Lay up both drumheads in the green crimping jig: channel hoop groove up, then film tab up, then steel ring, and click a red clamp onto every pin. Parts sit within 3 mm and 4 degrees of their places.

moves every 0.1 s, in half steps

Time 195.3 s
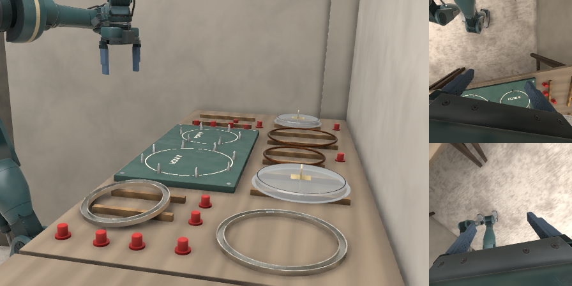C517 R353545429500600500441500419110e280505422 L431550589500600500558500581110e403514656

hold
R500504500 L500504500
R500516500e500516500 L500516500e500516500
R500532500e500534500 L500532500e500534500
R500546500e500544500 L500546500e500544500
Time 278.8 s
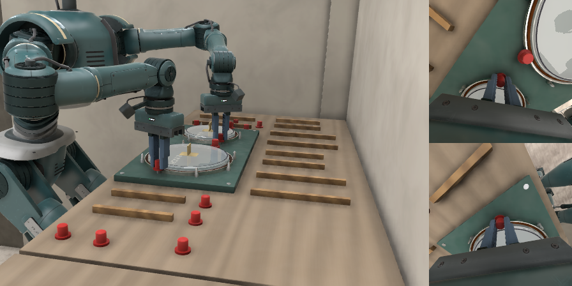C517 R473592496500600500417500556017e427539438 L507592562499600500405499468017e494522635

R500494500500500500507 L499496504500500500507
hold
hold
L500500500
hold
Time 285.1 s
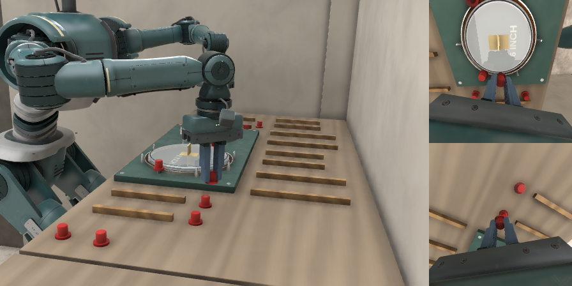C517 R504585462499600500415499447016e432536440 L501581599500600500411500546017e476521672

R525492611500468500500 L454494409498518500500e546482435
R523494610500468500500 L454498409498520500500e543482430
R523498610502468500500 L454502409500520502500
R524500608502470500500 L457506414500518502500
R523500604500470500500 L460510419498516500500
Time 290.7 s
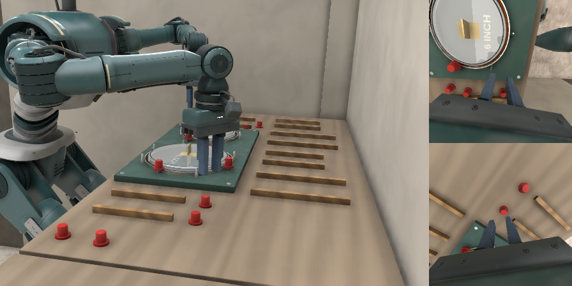C517 R502582459499600501424500435023e431535439 L486582612499600499406499533024e464523684

R477514404498516500500 L502514595502478500500
R481516422498514500500 L502516579502482500500
R487518443500510500500 L503520556500488500500
R492518465500506500500 L502518533500492500500
R497514485 L501512515
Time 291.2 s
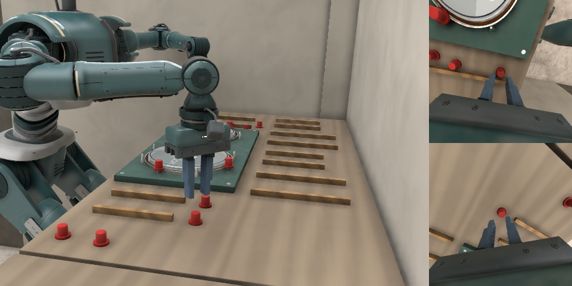C517 R497586441500600501417500444023e423536436 L487586630499600499402499520024e447529694

L501506504
L500502500
hold
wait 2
R498510501 L498512500
R498524501 L498526500500500498500
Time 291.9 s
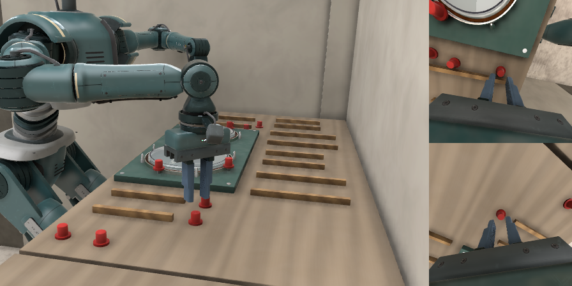C517 R497587440500600500417500444023e423536436 L487587631499600499402499519024e446529694

R498540501500500502500 L498540500
R500548502 L500548500
R500542500 L500544500
R500532500 L500532502
R500516500 L500516500
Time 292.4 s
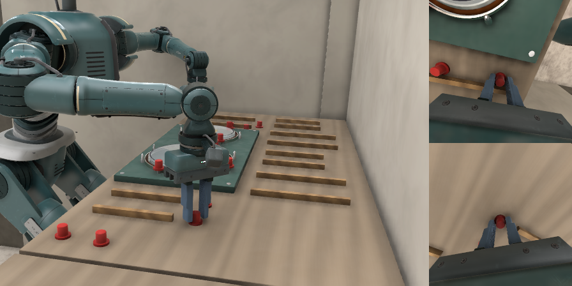C517 R497598441499600500417499444023e423539436 L486598630500600499402500519024e447531694

hold
hold
R500502500500500500477 L500504500500500500476
hold
hold
hold
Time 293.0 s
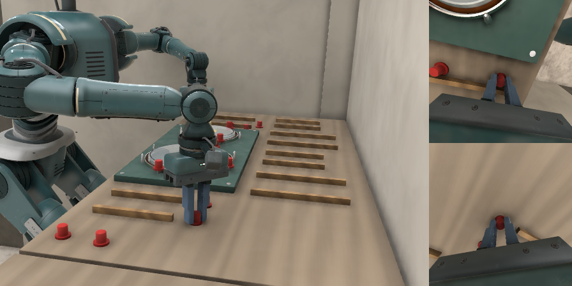C517 R497598441499600500417500444017e423539436 L486598630500600499402500519017e447531694

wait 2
R500496500 L500498500
R500484500 L500490500
R501470506500502500500 L501476496500498500500
R499462514500504500500 L502462492500496500500
R500464537500508500500 L505458481500490500500
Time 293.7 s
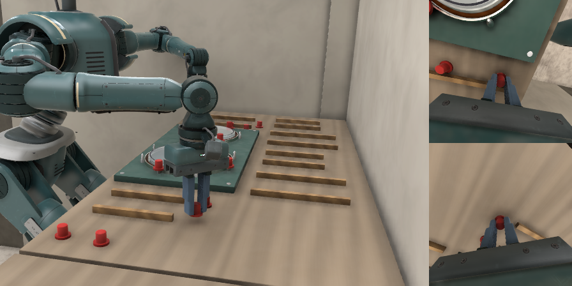C517 R497593442499600500416499445017e423538436 L487594630500600499402500518017e447530694

R497464565500514500500 L505460468500480500500e533480483
R498468588500520500500 L508466457500474500500e544476478
R498474598500522500500 L509472451500470500500
R496480604500522500500 L510480447500468500500
R496482604500522500500e534494514 L513482445500468500500
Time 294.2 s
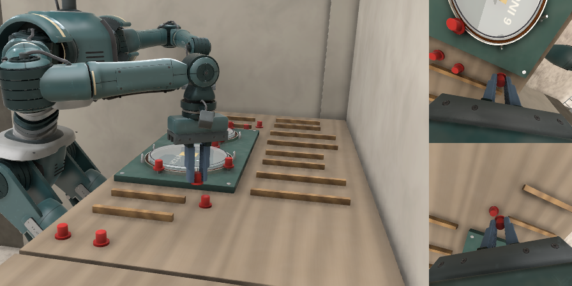C517 R496586464499600499408499460017e427537438 L489586619500600500400500495017e459525688

R496488604502522500500e539496517 L510490449500470500500
R495494601502522500500e543496520 L509494453498472500500
R495500591502520500500e537506519 L508502459498474500500
R497504575500518500500e533506518 L508504467500480500500
R498510551500512500500 L505512477500486500500
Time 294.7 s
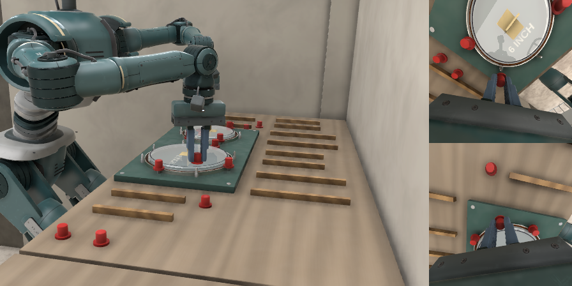C517 R495584488499600500403499477017e437537443 L491585607500600500404500471017e470522679

R499514529500506500500 L503514488
R499512514502504500500 L501510496500496500500
hold
L500502500500500500500
hold
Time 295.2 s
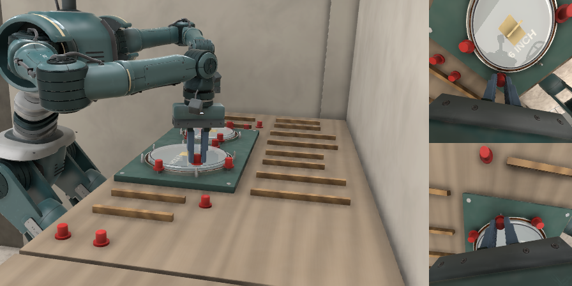C517 R495587492499600500402499481017e439538444 L491587606500600500406500467017e471523678

hold
hold
R500508500 L500508500
R498518500 L500516500
R499526498 L500524500
R500528498 L500528500
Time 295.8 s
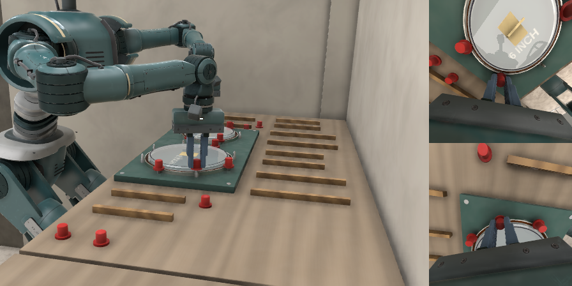C517 R495590492499600500402499481017e439539444 L491590606500600500405500467017e472524678

R500530500 L500530500
R500530500 L500530502
R500532500 L500534502
R500538498 L500540502
R500540498
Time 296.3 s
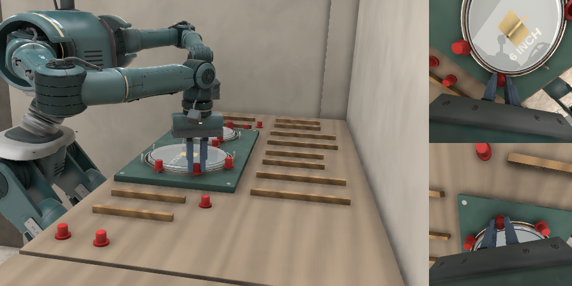C517 R495592492500600500402500481017e439540444 L491592606501600499405501467017e472525678

L500540502
Le502506499
hold
hold
R500530498 L500528502
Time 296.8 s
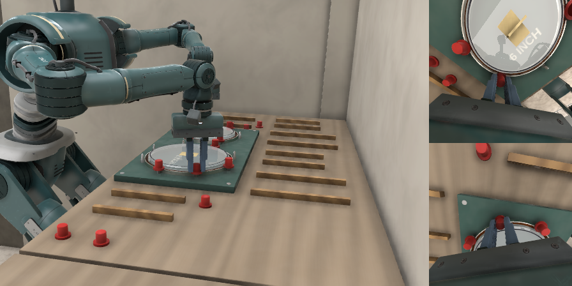C517 R495592492500600500402500481017e439541444 L491592606501600499405501467017e472524677

R500518498 L500518502
R500506498 L500506502
R500496498 L500496502
R500494498
L500494502
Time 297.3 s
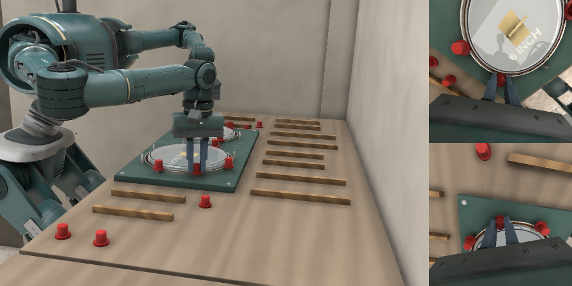C517 R495592492499600500402499481017e438541444 L491592606500600499405499467017e472525678

hold
hold
R500494498500500500510 L500494502500500500510
R500494498500500500507 L500494502500500500507
hold
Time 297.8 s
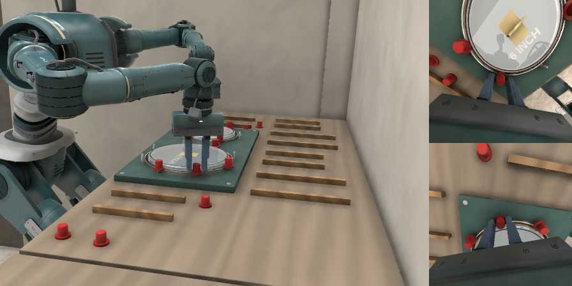C517 R495591492499600500402499481024e438540444 L491591606500600499406499467024e471524678

hold
R500500500 L500500500
R500490502 L498490500
R500478502 L500478498
R502464500 L500464500
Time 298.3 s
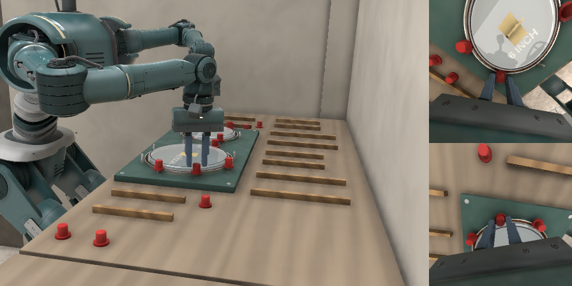C517 R495588492499600500402499481024e439539444 L491588606500600499405499467024e471523678

R502456500 L500458500
R500462500 L500464500
R500474500e502482500 L500476500
R500488500 L500488500
L500496500
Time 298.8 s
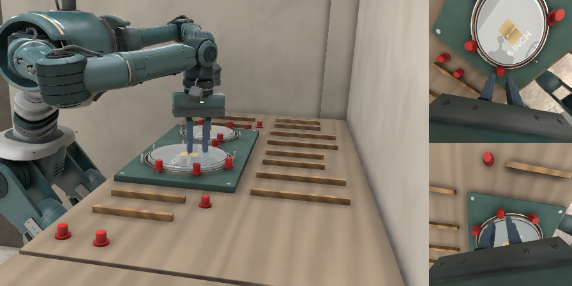C517 R495580492499600500402499481024e439535444 L491581606500600499405500467024e470520678

hold
hold
B500500499
B498500490
B494500473
B489499455
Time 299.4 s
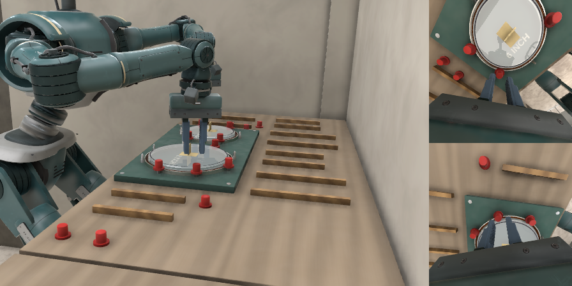C517 R492581489499600500401499484024e434535443 L492581603500600499404499471024e473520676

B486499443
B485499438
B486499440
B489499450
B492500466
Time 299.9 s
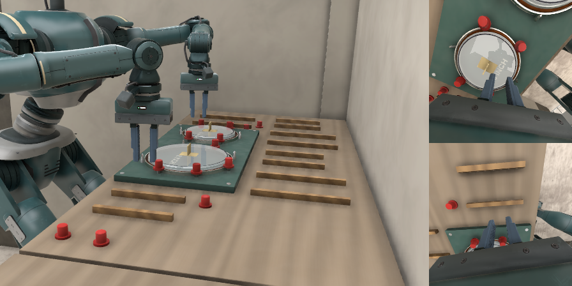C517 R466581472499600501400499505024e401535438 L489581583500600500400500491024e487520659

R501500502498500500500 B496500485
R501500502
hold
hold
hold
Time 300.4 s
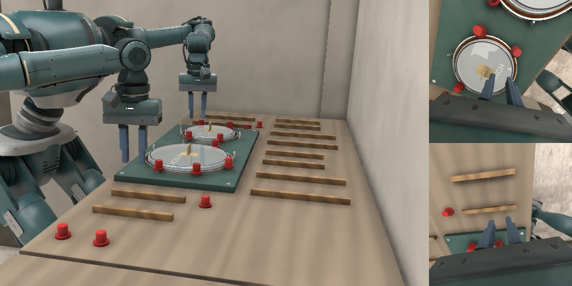C517 R463581471500600500400500507024e396535439 L489581581500600500400500493024e488520657

hold
R500496490500504500500 L506496510
R498490475500508500500 L513490522
R496490448500518500500 L526490545
R495494423500528500500 L538494564
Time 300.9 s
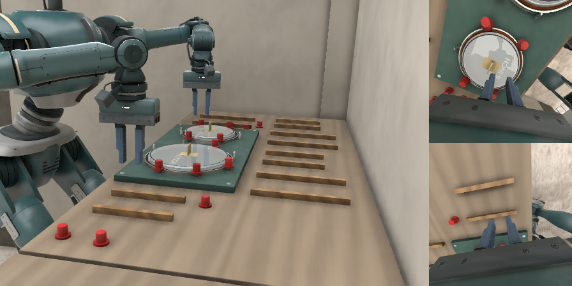C517 R462579463500600500401500516024e394535438 L493580588500600500400499493024e485521661

R496500404500534500500 L548498583
R493504398500536500500 L555502591
R494508394500536500500 L556508595
R494510394500536500500 L554512593500498500500
R494514394500536500500 L553514590
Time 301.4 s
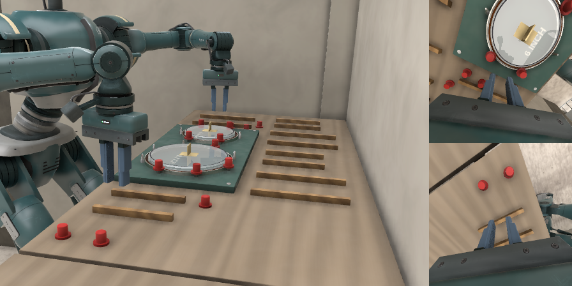C517 R461581436499600501412499547024e387535436 L507581611499600499400499493024e471527676

R495518400498536500500 L552516586
R495522415498530500500 L544520574
R495522435500524500500 L534524557
R497522458500514500500 L520522536
R501518480498506500500 L510518519
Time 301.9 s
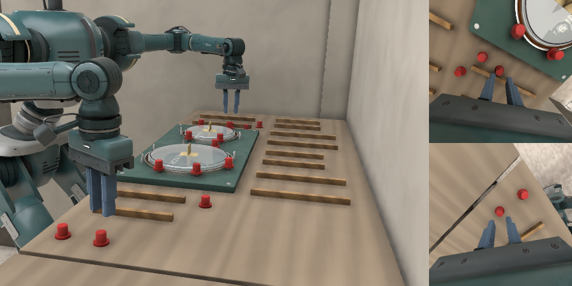C517 R459586419500600501424499565024e387536436 L516586626499600499400499492024e465530681

R501510494498502500500
hold
R500500500 L500500500
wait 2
R498512500 L501512496
R494526499 L501526494
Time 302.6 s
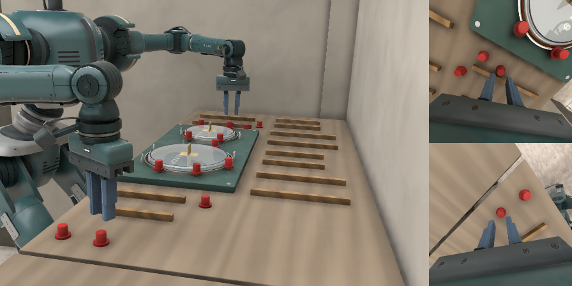C517 R460587418500600501424500565024e387537437 L516587626500600499400500492024e465530681

R494540499 L501540496
R496548499 L500548498
R498544500 L500544500
R500532500 L500532500
R502516500 L500516500500500498500
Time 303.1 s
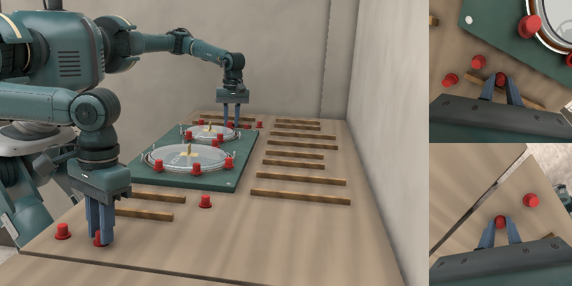C517 R459598418500600501424499565024e387540437 L517598626500600499400499492024e466531680

L500506500
R500502500
hold
R500502500500500500476 L500504500500500500476
hold
hold
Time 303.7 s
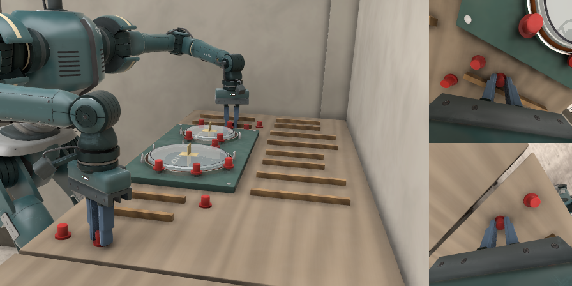C517 R459598418500600500424500565017e387541437 L517598626500600499400500492019e466531680

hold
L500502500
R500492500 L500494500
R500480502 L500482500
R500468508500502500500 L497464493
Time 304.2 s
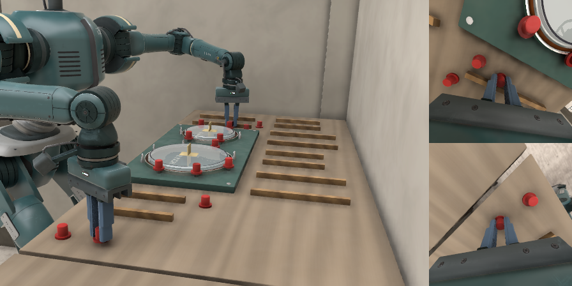C517 R459596418500600500425500566016e386540437 L516596626500600499400500492017e466531681

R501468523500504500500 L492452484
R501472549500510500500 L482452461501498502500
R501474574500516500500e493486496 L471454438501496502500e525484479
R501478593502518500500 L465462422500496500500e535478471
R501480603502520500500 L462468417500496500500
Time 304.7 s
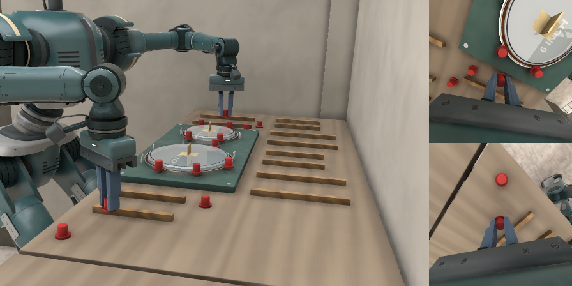C517 R459589436500600500433500574017e385537436 L510585612500600500400500490017e470528677

R502484607502520500500 L462476415500496500500
R502486607500520500500 L461480413498496501500
R502490605502520500500 L461486413498496501500
R502490605502522500500 L461488413500496500500e549472442
R502490607502522500500 L459490412500496500500
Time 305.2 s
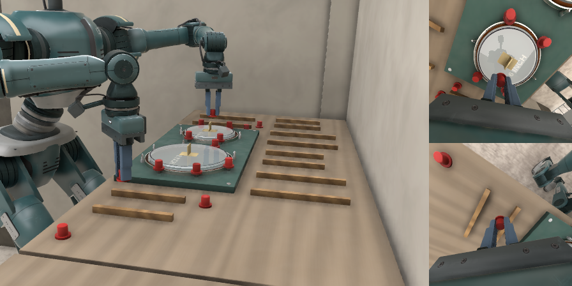C517 R459586461500600500446500584016e389537437 L501581592500600500401500487017e483522665

R500490607500522500500 L459492412500496500500
R500492605500520500500 L459496412498496500500
R502494605502520500500 L461498413498496500500
R502496607502522500500 L459502412498496501500
R502498607500522500500e567500528 L461506413500496502500e532484409
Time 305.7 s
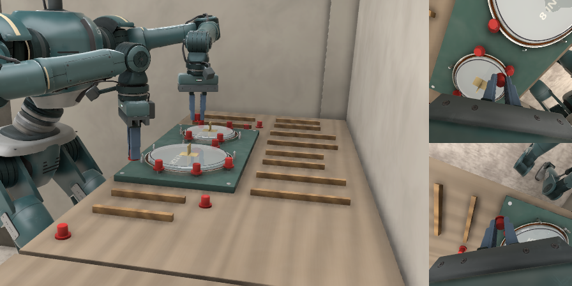C517 R460584491500600500465500594016e403539441 L489580567499600500402499483017e494518644

R502500603500520500500e568498532 L464514418500496500500
R501502599502520500500 L466518426500496500500
R501506584502518500500 L472524442498496500500
R501508566500514498500 L481528459
R500510543500508498500 L489524477
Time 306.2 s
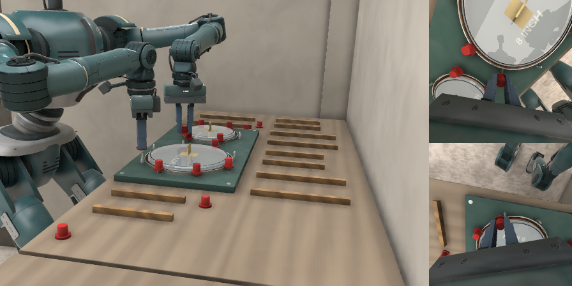C517 R460585513500600500479500598016e419540450 L481586551499600500402499480017e499517624

R498512524500504500500 L496518491500500500500
R500508510 L500510498
L500504500
L500500500
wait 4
R499500498
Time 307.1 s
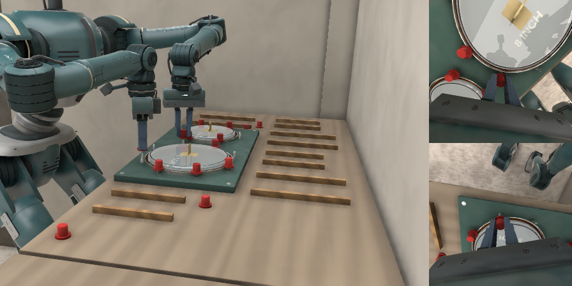C517 R460586515500600500480500598016e421541452 L481587551499600500402500480017e499519623

hold
hold
hold
R500508500 L500508500
R499518498 L500516500
R499526498 L500524500
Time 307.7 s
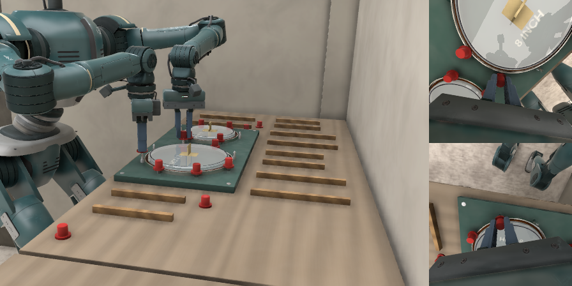C517 R460588514500600500480500598016e420541452 L481589551499600500402500480017e499519622

R500528500 L500528500
R500530500 L500530500
R500532500 L500528500
R500532500 L501532502
R498538500 L501538502
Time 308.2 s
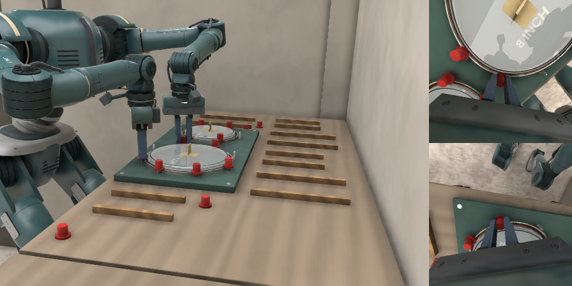C517 R460592515501600500480500598016e420544452 L481592550500600499402500480017e500522622

L501540502
R498540500501500502500
hold
hold
R498528500 L501528502
R498518500 L501518502
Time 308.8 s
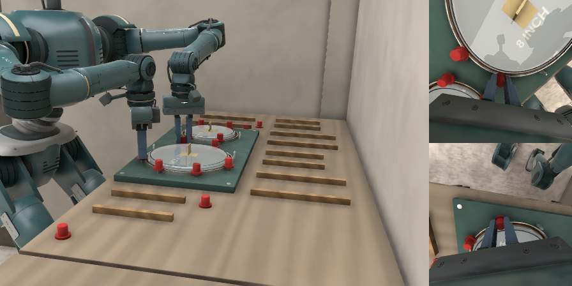C517 R460592515501600500480500598016e420544452 L481592550500600499402500480017e500522622

R498508500 L500506502
R499498498 L500498502
R499496498 L500496502
hold
hold
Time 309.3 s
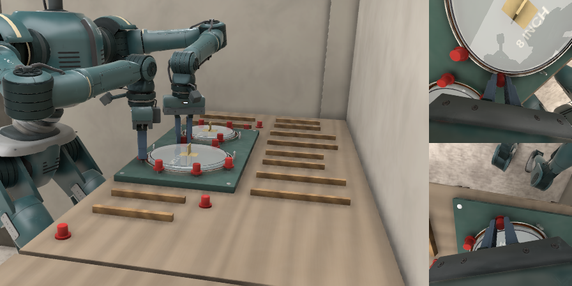C517 R460592515500600500480500598016e420544452 L481592550499600500402499480017e500522622

R499496498500500500510 L500494502500500500510
R499496498500500500507 L500494502500500500507
hold
hold
R501494502 L502496500
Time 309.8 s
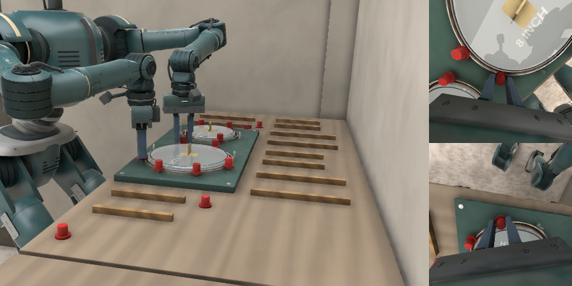C517 R460591514500600500480500598023e420543452 L481591551499600500402499480024e500521622

R500482502 L500484498
R499472496 L502474500
R497468485500502500500 L504468507500498500500e495478511
R495470462500506500500 L517470524500496500500
R485478431500510500500 L532478547500492500500
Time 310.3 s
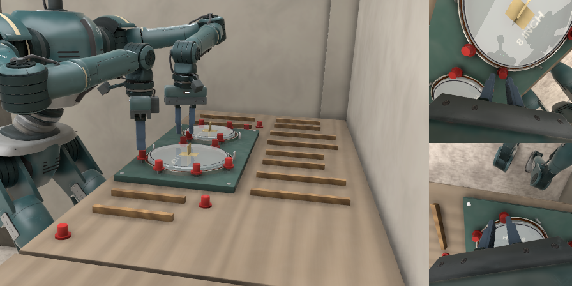C517 R459585511500600500482500598023e418540449 L483585553499600500402499478024e499518626

R481486407500512500500 L546484568500490500500
R480490395500512500500 L555488581500488500500
R478494390500512500500 L560492588500486500500
R477496388500514500500 L561496590500486500500
R477498388500514502500 L561498590502486500500e465510580
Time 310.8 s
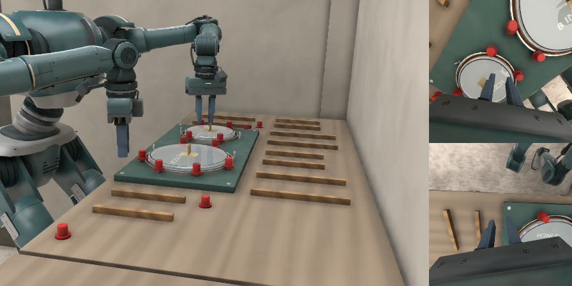C517 R454582484501600501493499600023e395538438 L497582573499600499405499468024e492520649

R477500388500514502500 L560500588502486500500e463508571
R477502388500514500500 L560502588502484499500e463512563
R477504386498514500500 L559502590500484498500e462516557
R477504386498514500500 L561502590500486500500e463516551
R477506388500514502500 L561506590500486500500e465514543
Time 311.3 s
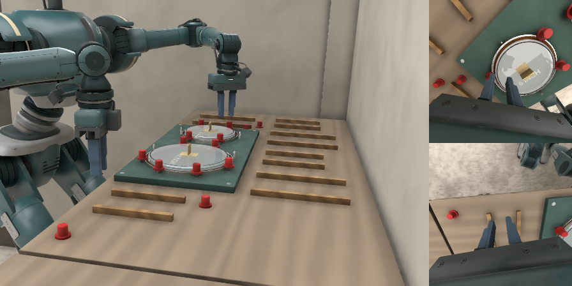C517 R447582454500600501506499600023e375536435 L513582596500600499411499455024e482523665

R478508390500514502500 L560508588500486500500e469512536
R478510390498514500500 L556510585500486500500
R480512401498512500500 L550514575502488499500
R483516416500510500500 L543516563502490499500
R488516438500508500500 L531516542500494500500
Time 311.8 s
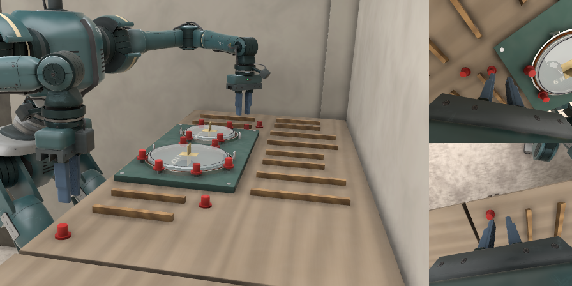C517 R442585430500600501516499599023e368536435 L526585615500600499416499446024e476526672

R492516463 L519514525500496500500
R496512483498502500500 L507512512
hold
R500502500
hold
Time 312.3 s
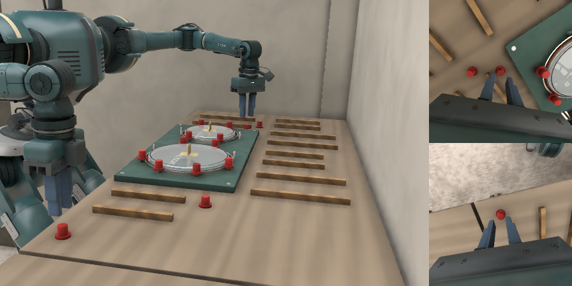C517 R441587423500600501520499598023e367536435 L529587620500600499417499444024e475527673

hold
hold
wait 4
R502512500 L500512498
R502524500 L500526498
R500538500500500502500 L500540500
